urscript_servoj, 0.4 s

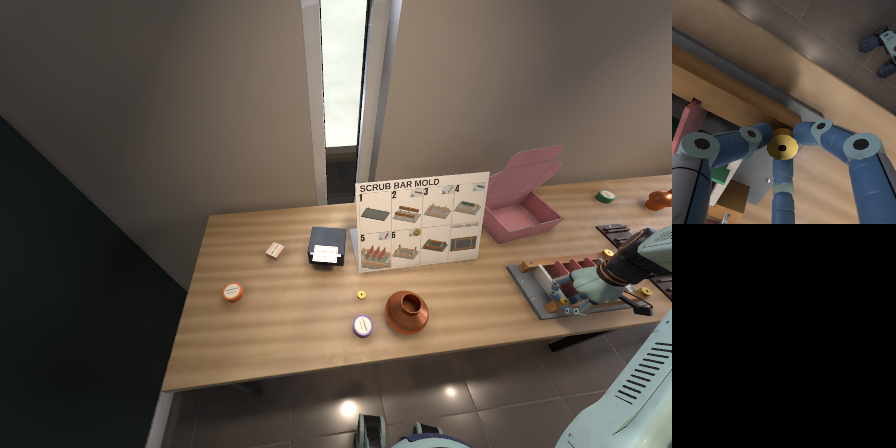R joints 41 45 86 7 43 -152, 417 -376 74, 0 0 -100, -28 96 0, 21, tips 0 -19 146, 16 8 146, -16 8 146. Torso joints 280. Base. Head 8 50. Camera 49 221 746, 64 9 -77, 14 -99 0
servoj([0.7071, 0.7905, 1.4956, 0.1287, 0.7588, -2.6498])
rq_move(218)
set_thumb([0.000, -0.019, 0.146])
set_index([0.016, 0.008, 0.146])
set_middle([-0.016, 0.008, 0.146])
set_torso([0.280])
set_base([0.000, 0.000, 0.0000])
set_head([0.1406, 0.8712])

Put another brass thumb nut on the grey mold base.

servoj([0.7066, 0.7897, 1.4975, 0.1277, 0.7548, -1.7687])
rq_move(246)
set_thumb([0.000, -0.008, 0.141])
set_index([0.007, 0.002, 0.141])
set_middle([-0.007, 0.000, 0.140])
